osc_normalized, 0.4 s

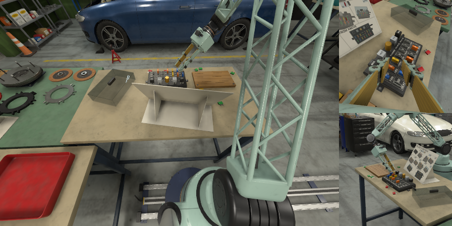R 788 99 122, -24 67 -71, 93 37 4, 42. Camera 52 207 583, 58 -3 -82, -4 -100 0

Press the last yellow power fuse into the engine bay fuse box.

[-0.219, -0.267, -0.030, -0.041, -0.026, 0.441, 0.52]
